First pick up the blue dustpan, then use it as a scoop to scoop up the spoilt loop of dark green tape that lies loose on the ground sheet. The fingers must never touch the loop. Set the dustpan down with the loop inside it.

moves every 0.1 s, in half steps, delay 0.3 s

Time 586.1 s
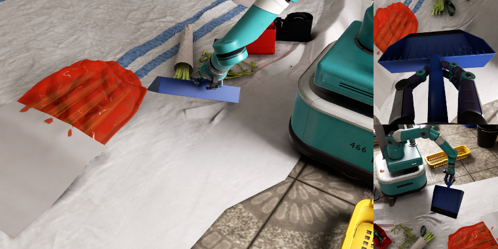C541 R513723558474582551596526506016t500485621i510515623m490515622e572636548

R481482581493528525500
R481482581493528525500
R482482579495526525500
R485486567496522522500
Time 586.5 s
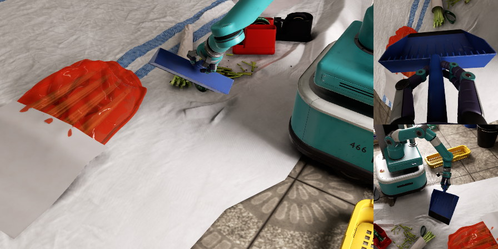C541 R510719575470579553589543485016t500485621i510515623m490515622e571631557

R487488552497518518500
R492494528498510509500
hold
hold
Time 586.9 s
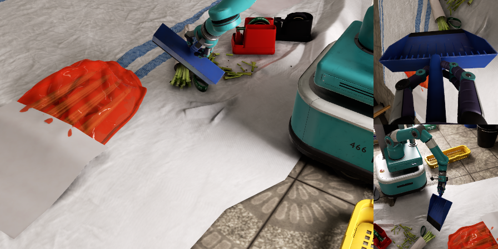C541 R506715591467577555576556467016t500485621i510515622m490515622e571628566

R498502499502500501500
hold
hold
R497506511
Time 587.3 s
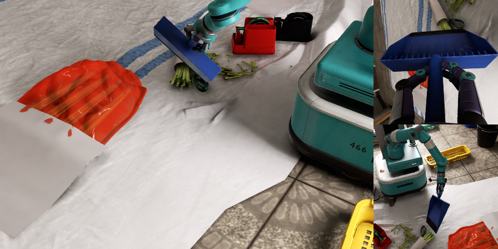C541 R506714595466576555572559463016t500485621i510515622m490515622e571628568

R494510523
R492514536
R492518542
R491520547
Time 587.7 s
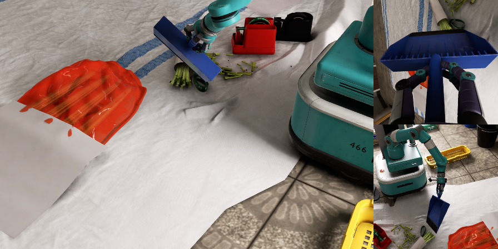C541 R506715595466576555572559463016t500485621i510515622m490515622e570628568

R492520544
R494520529
R497524509
R496524501
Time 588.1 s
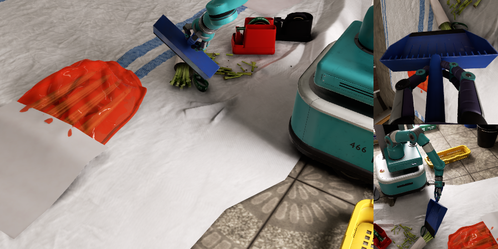C541 R505718603466576555572559463016t500485621i510515622m490515622e569631573

R498524499
R498524499
R497524497
R501516489500498500500
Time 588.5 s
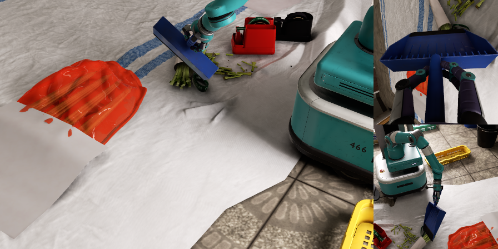C541 R504722607466576555572559463016t500485621i510515622m490515622e568634575

R509506481502496499500
R511500476502494501500
R513502473502494499500i500477488m500478490
R512502471500494500500
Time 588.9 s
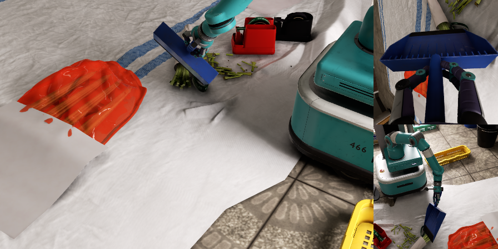C541 R505727606466576555572559464016t500485621i510515622m490515622e567637575

R514502469500494500500
R520502454502490499500
R521504437502484499500
R496502432502478499500
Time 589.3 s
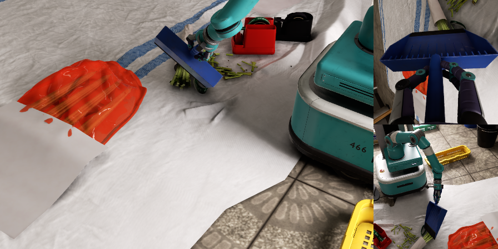C541 R508726601463576554574559467016t500485621i510515622m490515622e568634572

R465504440500474500500
R441504449500472500500
R432504454502472499500
R431502452502472501500
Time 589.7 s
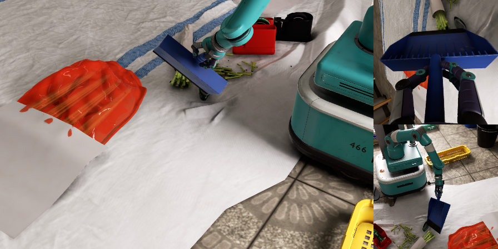C541 R510726589458576550577559476016t500485621i510515622m490515622e569631566

R436502446501472502500
R445502437501472502500
R454502430501472502500
R464502423501474502500
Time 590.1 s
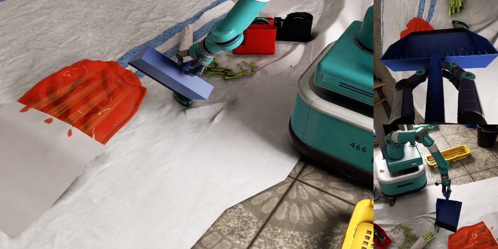C541 R498727579449575541580559491016t500485621i510514622m490515622e568637563

R472502421501476502500
R475502418502476501500
R476502420502476499500
R478502419500476500500
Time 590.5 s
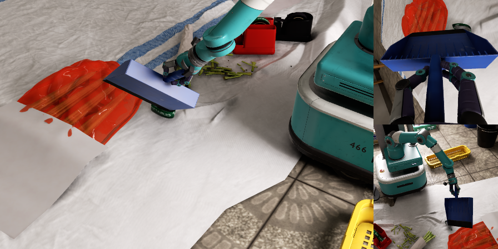C541 R488727565442575531580559507016t500485621i510514622m490515622e567642558

R479498423501476502500
R483484451501484502500
R490466482
R493456498
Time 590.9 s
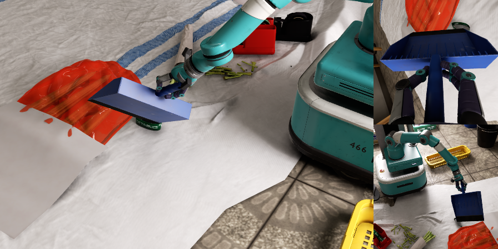C541 R484727548437575521578559521016t500485621i510514622m490515622e567646552

R498460501
R516482506509490495500
R535508510519480492500
R545524511522476491500
